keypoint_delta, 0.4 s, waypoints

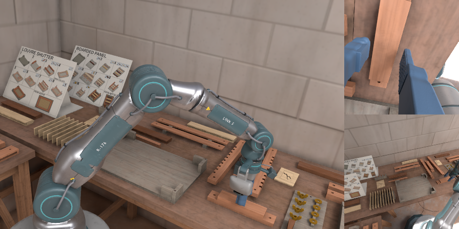R 307 699 879, -1 100 0, -49 -1 -87, 52. Base. Camera 761, 4 42 91, 99 -10 0

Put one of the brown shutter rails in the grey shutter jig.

R504539509
